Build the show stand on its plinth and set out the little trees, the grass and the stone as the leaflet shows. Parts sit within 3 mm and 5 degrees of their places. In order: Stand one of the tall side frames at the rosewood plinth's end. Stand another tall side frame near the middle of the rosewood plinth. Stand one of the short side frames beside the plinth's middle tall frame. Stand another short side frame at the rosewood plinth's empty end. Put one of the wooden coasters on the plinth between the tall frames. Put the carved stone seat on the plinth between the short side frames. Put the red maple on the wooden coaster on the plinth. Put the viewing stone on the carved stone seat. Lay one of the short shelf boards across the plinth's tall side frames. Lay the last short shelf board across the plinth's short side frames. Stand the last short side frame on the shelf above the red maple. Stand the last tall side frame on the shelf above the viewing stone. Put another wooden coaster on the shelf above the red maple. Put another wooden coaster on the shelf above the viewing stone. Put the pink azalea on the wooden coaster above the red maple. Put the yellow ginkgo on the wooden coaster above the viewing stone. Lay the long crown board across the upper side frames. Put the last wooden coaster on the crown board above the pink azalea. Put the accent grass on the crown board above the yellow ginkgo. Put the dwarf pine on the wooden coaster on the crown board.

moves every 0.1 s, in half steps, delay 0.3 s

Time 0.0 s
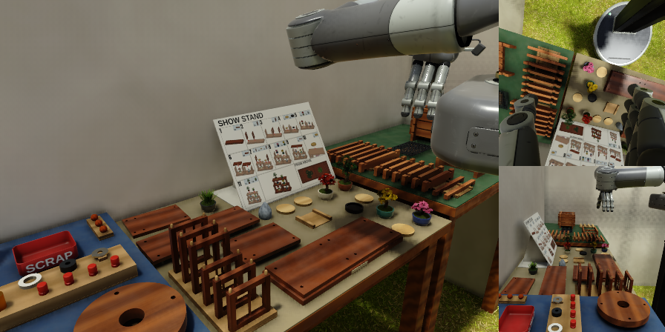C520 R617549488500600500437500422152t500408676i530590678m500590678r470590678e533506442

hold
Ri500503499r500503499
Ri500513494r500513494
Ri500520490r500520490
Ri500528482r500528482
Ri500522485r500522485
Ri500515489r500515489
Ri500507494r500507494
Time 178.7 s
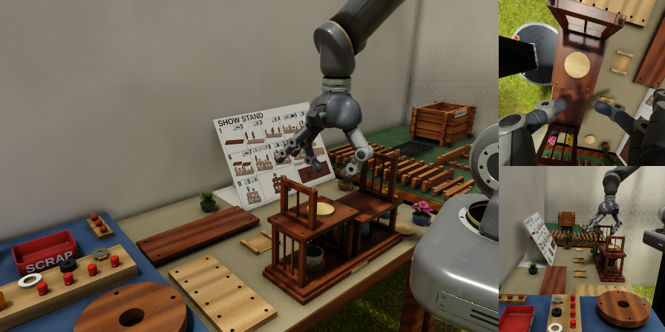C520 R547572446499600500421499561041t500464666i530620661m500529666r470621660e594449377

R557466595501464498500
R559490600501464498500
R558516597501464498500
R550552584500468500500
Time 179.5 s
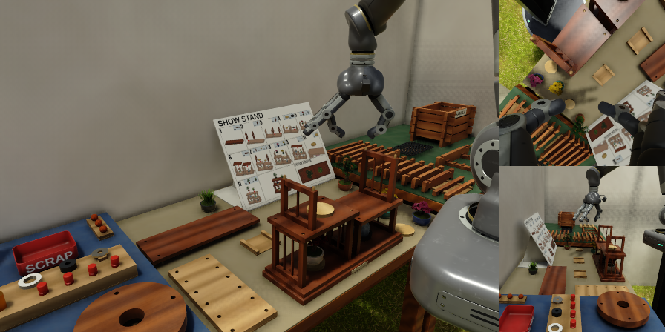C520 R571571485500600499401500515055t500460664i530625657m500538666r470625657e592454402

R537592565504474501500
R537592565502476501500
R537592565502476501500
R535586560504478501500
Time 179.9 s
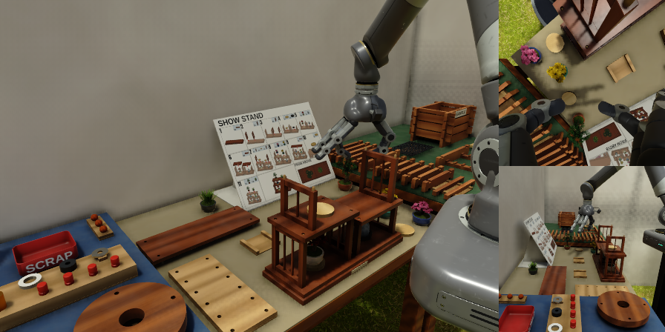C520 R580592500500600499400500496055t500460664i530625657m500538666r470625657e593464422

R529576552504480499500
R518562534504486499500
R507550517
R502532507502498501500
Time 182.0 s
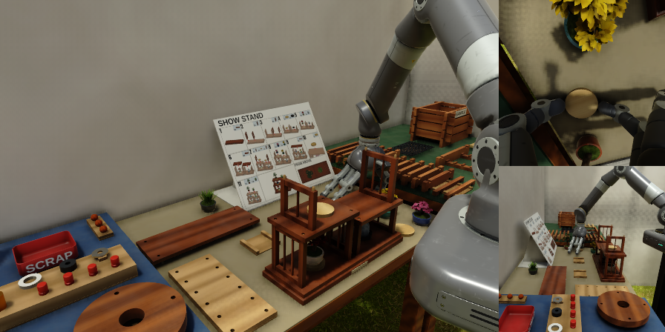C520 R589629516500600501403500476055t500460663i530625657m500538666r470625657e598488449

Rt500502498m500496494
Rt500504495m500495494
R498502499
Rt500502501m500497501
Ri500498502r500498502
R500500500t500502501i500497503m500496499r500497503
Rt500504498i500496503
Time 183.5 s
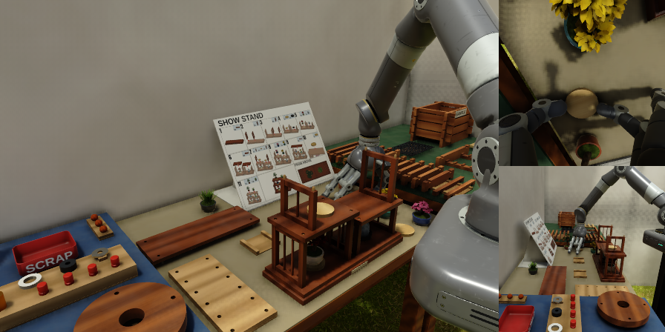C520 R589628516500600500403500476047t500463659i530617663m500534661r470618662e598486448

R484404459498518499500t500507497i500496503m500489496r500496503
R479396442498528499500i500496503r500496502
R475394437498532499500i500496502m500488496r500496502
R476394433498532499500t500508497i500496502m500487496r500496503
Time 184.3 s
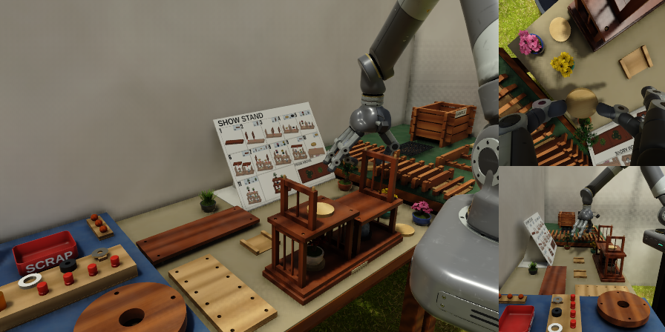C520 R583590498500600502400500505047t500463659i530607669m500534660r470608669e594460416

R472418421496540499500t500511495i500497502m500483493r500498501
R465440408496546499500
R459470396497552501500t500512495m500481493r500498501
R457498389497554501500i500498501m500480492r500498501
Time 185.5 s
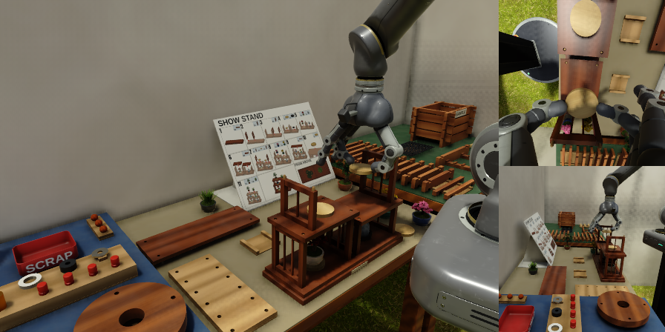C520 R564583449500600500437500578047t500463659i530598674m500534661r470598675e594450382

R500512500
R500506500
hold
R500502500
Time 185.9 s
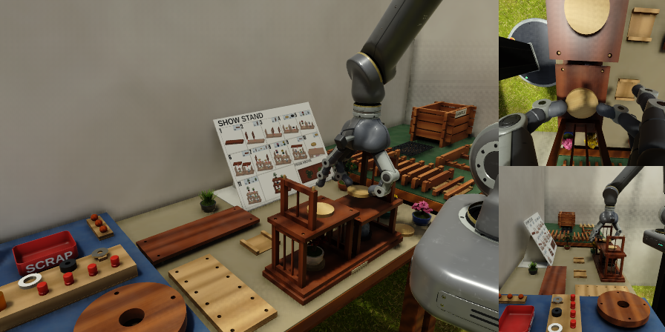C520 R564592448500600500439500579047t500463659i530596675m500534661r470596676e592451387

hold
hold
R502510501
R501522503
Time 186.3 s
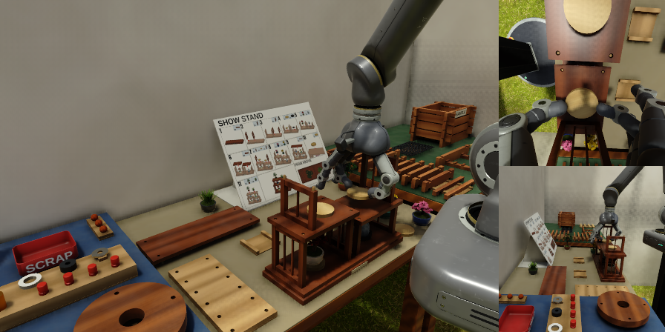C520 R564593448500600500438500579047t500463659i530595676m500534661r470595676e592451388

R501524503
R500518500
R500514500
R500512500
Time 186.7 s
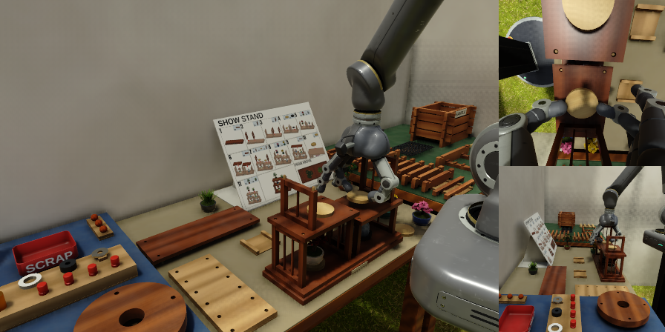C520 R564596449500600500438500579047t500463659i530595676m500534661r470595676e591452391

R500510500
R500508500
hold
R500502500
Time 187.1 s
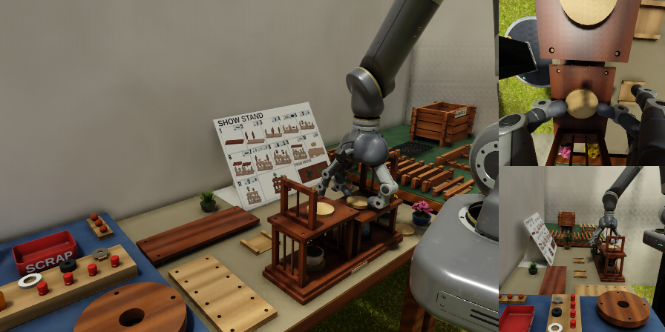C520 R564599449500600500438500579047t500463659i530595676m500534661r470595676e590452394

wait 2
R500500500t500508497m500488496
R500498500t500499500m500499500
R500494500t500499502m500501503
R500492500t500497505m500503505
R500490500t500496507i500502499m500505508r500502499
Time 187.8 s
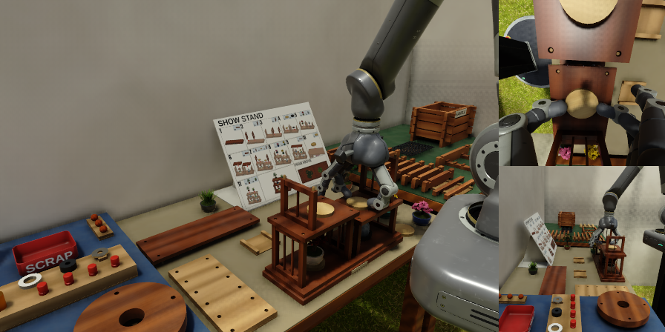C520 R564599449500600500438500579047t500463659i530595676m500534661r470595676e590452394

R500486500t500494509i500514493m500507509r500515492
R500474500i500517491r500520489
R500466500t500496504i500521488r500523485
R500476500t500496503i500517488
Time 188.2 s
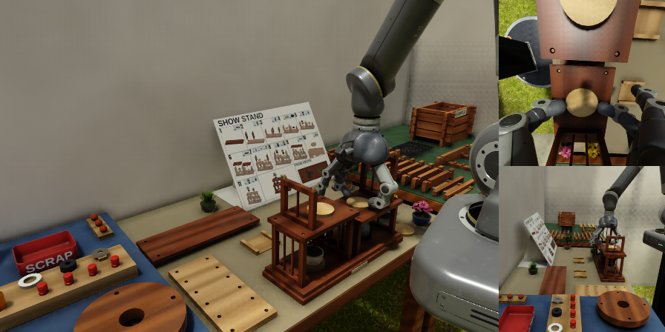C520 R564597449500600500438500579055t500460665i530595676m500538667r470596676e591452392

Rt500498500i500512490r500510492
Rt500501499r500506495
hold
Ri500503498m500501500
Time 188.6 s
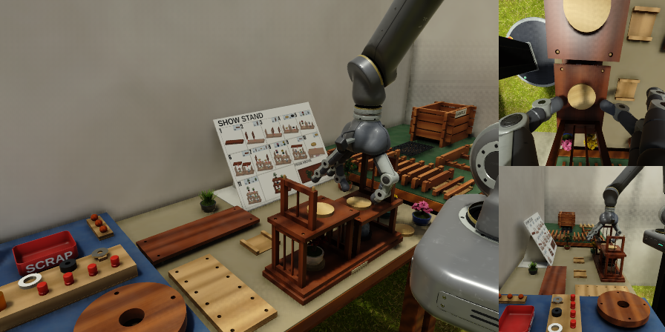C520 R564592449499600500438500579065t500454672i530619662m500542672r470619661e592451387

Rt500494503i500499500m500507503r500496503
Rt500478508i500493505m500521507r500485511
Rt500466508i500482512m500532508r500476516
Rt500459502i500475514m500539503r500472516
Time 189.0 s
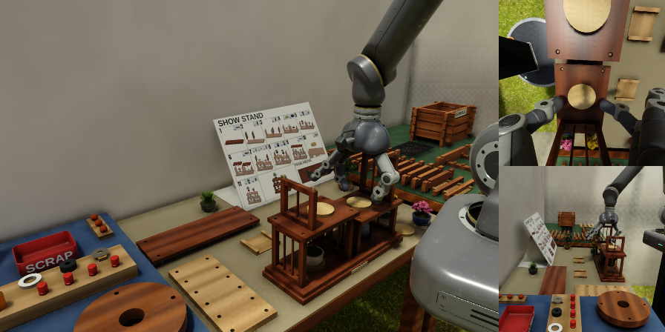C520 R564592449500600500438500579064t500455670i530619662m500543672r470624658e592451388

Ri500479511r500479511
Ri500487506m500515498
Rm500506499
hold
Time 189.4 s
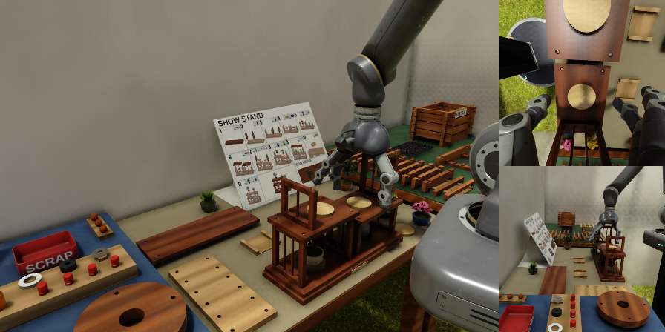C520 R564592449500600500438500579139t500419678i530599675m500581680r470598675e592451388

R500496500t500503499i500495500m500496499r500495500
R502482501t500512500i500487500m500488500r500488500
R502464501t500512500r500488500
R504440501500502500500t500511500i500489500m500489500r500489500
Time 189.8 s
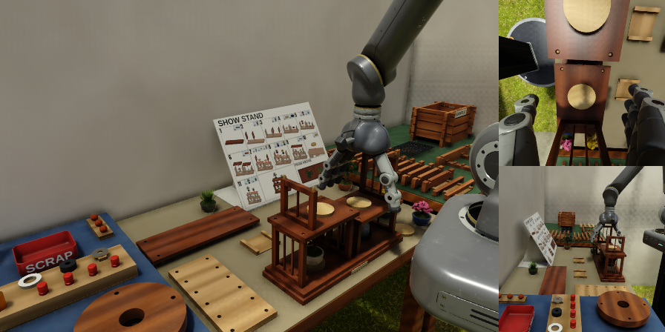C520 R564592449500600500438500579152t500408676i530591678m500591678r470591678e592451387

R508416503t500508500i500489500m500489500r500489500
R511396506500504500500t500506500i500489500m500489500r500489500
R516388510498506499500t500505500i500489500m500490500r500489500
R543408523498514499500t500506500i500489500m500489500r500489500
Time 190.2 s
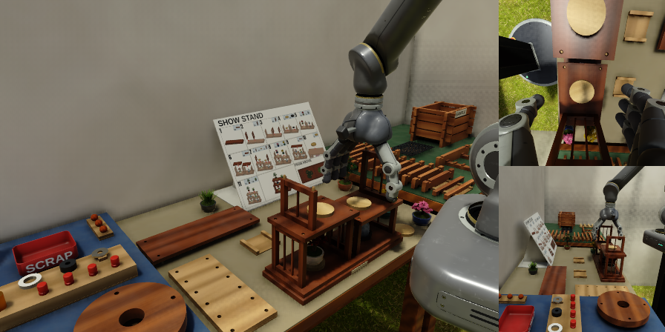C520 R564582449499600500439500579131t500422676i530576678m500576679r470576678e596449377

R575440540498526499500t500507500i500489500m500489500r500489500
R599470552498534499500t500508500i500489500m500489500r500489500
R606496555499536497500t500509500i500496500m500490500r500496500
R597536549499532497500t500510500i500496500m500496500r500495500
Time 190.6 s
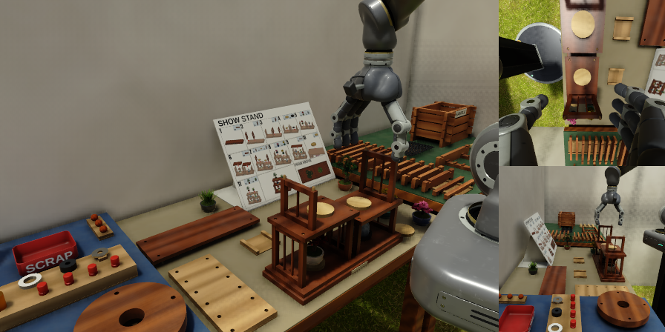C520 R572561453499600501445499584112t500428677i530562678m500563679r470562678e599449367

R583570542501526498500t500510500i500496500m500497500r500496500
R570592538501524498500t500510500
R565600532501522498500t500504500m500496500r500497500
R563604532503522499500t500500499m500499500r500499500
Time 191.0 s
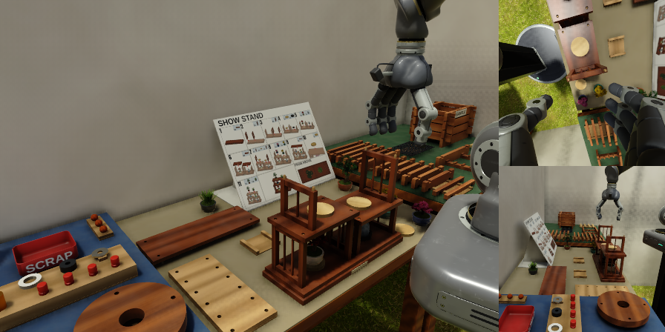C520 R593564464499600500468500595093t500437677i530555678m500553678r470555678e598450378

R561604531503520499500t500502500e512524595
R558598528503520499500t500500499i500499500m500500499r500499500
R552590526502518501500t500510499i500494499m500495499r500495499
R537572517503512499500t500502500i500500499m500501500r500500499
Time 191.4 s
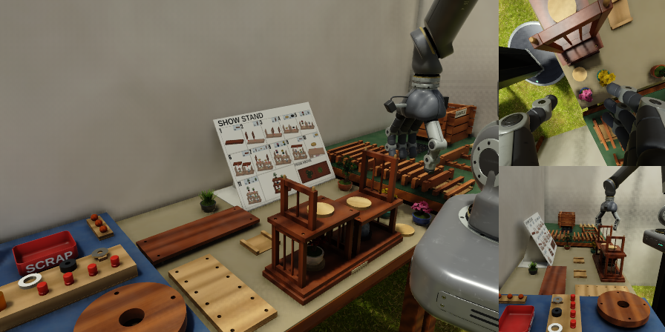C520 R607585471500600499485501599085t500443676i530552678m500551678r470551678e599454400

R520556509503506499500t500501500i500501500m500501500r500501500
R508536503
R500522500t500499500m500501500
R498512499
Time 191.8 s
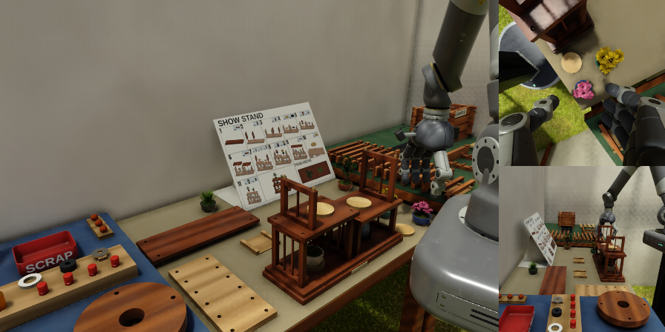C520 R617603476500600499496501600079t500448676i530549678m500550678r470549678e602460415

R498506499
hold
hold
R500500500
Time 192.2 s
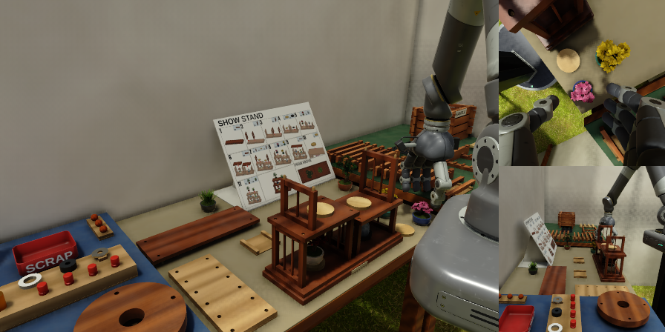C520 R618608476500600499496501600082t500446676i530552678m500551678r470551678e602461417

hold
R500504500t500504500i500496500m500496500r500496500
R500514500t500506500i500495500m500495500r500495500
R499528502t500507500i500497500m500497500r500497500
R499548502t500503500i500497500m500497500r500497500
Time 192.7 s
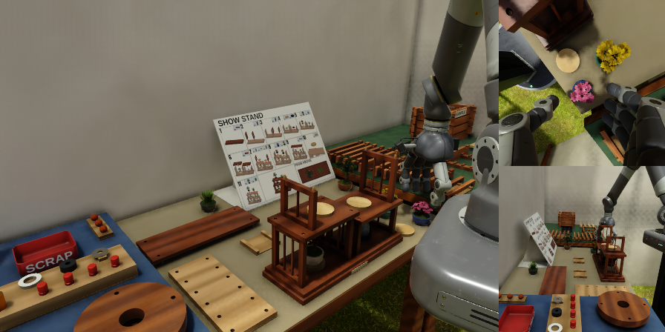C520 R618608476500600500496500600081t500447676i530551678m500551678r470551678e602461418

R500560500t500505500i500495500m500495500r500495500
R500556500t500505500
R500544500i500495500m500495500r500495500
R500530500t500507499
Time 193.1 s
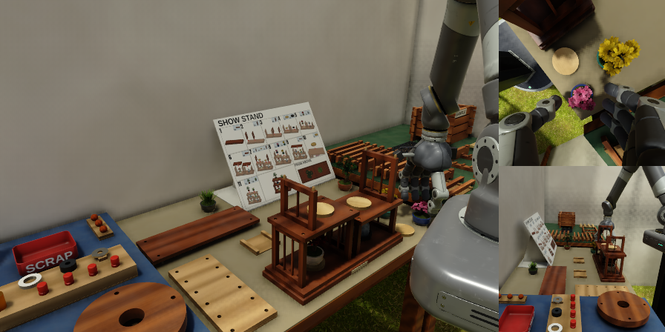C520 R618618477500600499496501600071t500452676i530546678m500546678r470546678e603466425

R500518500503500499500t500515497i500492499m500492499r500492499
Rt500503500i500498500m500498500r500498500
Rt500497501
Rt500492501m500503500
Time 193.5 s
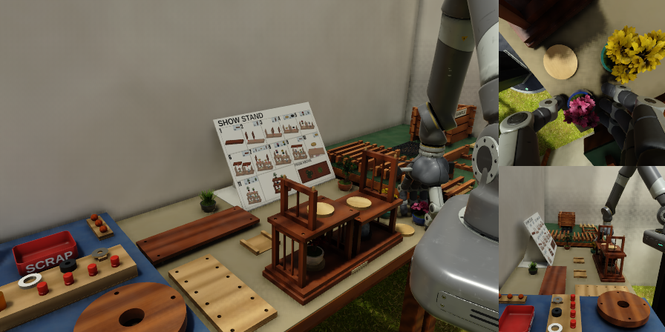C520 R618625477500600500496500600058t500460675i530541678m500541678r470541678e604470431

Rt500495501m500502500r500502500
Rt500505500i500496500m500496500r500496500
Rt500509500i500495500m500489500r500493500
Rt500505500i500495500r500490500
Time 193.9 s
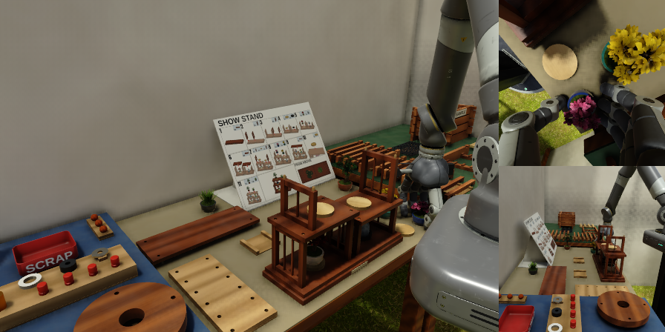C520 R618625477500600500496500600060t500458676i530540678m500541678r470540678e604470430

Rt500505500i500495500m500495500r500495500
Rt500501500i500495500m500501500r500496500
Ri500499500m500499500r500499500
Rt500508498i500497499m500495499r500496499
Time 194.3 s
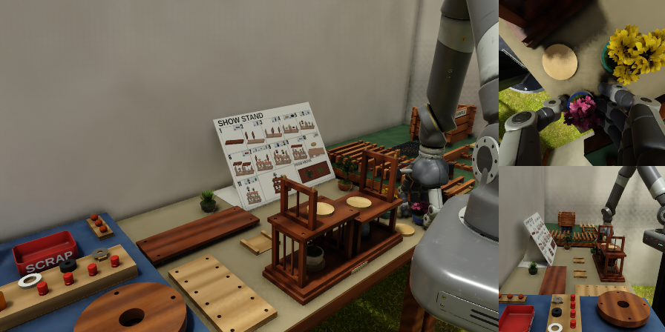C520 R618625477500600500496500600046t500463676i530535678m500532678r470532678e604470430

Rt500516496i500494498m500491498r500493498
Rt500518495i500493498m500490498r500492498
R500498500t500514496i500495499r500495499
R500494500t500511498i500497500m500487498r500496500
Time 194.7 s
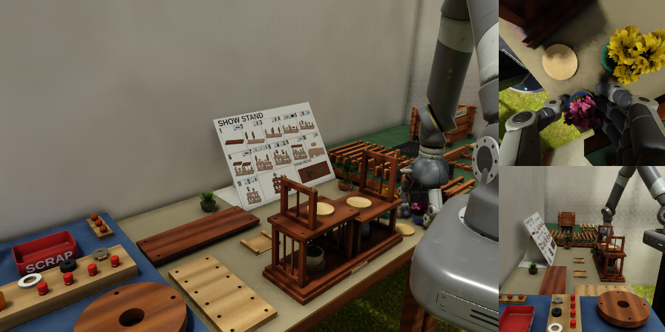C520 R618625477500600500496500600043t500467675i530531677m500533678r470528677e604470430

R500484500t500506499i500499501m500487498r500499501
R501472498t500503500i500501501m500488498r500501501
R499452497t500501500i500503501m500489498r500503501
R494432498t500501500i500503501m500491498r500504501
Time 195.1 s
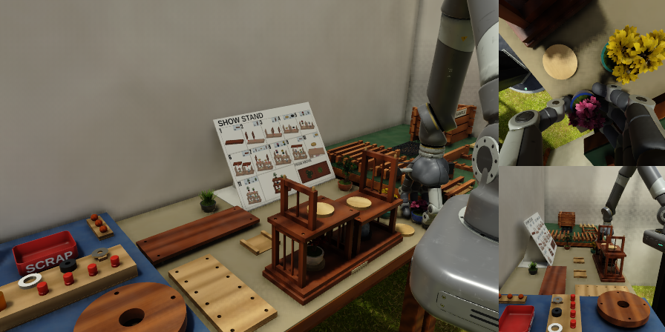C520 R618624477500600500496500600042t500471675i530526677m500536679r470523677e604469429

R487412494500498500500t500500499i500504500
R479398487499496502500t500501499i500503500m500493498r500503500
R465394478497492501500t500501500r500502500
R453396470498488499500m500493499
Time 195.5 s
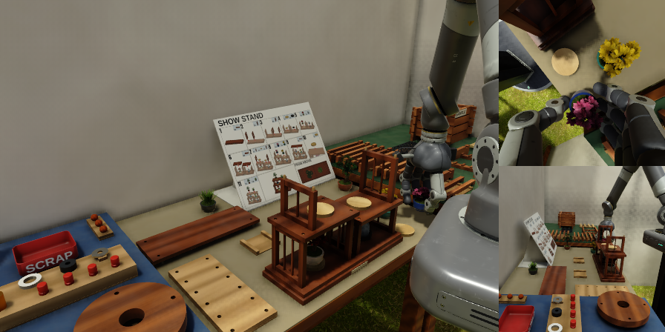C520 R616609476500600501495499600044t500467676i530529678m500534679r470526678e601461418

R448398468498488499500t500506499i500499500m500492499r500499500
R446398467498488499500t500508498i500498499
R446396467497488501500
R444398466497488501500t500506499i500499500
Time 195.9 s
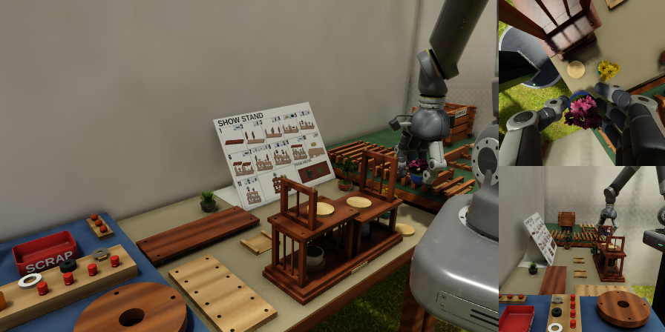C520 R607586470500600501488499599044t500466676i530530678m500533679r470528678e599452395

R440404465497488501500t500505499m500493498
R433418461496486499500t500504499i500501501
R417450451496482499500t500503499r500501500
R403484442497478501500
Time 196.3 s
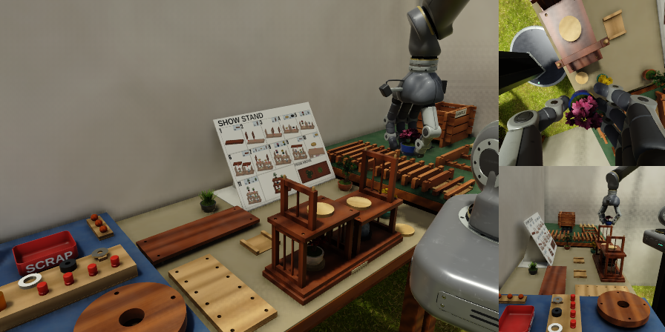C520 R595564462500600502479498598043t500467676i530529677m500533679r470527678e599449374

R398506439497476501500t500503500m500494499
R398516439497478501500m500493499
R400528439497478501500t500504499
R402538440499478502500
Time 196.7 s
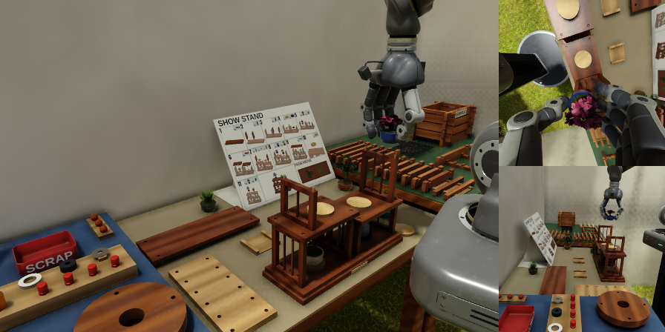C520 R575558450500600501464499593044t500466676i530530678m500533679r470527678e600450363

R402544440499478502500
R404542440499478502500m500494498
R409542444499480502500t500503499
R420542450499484502500
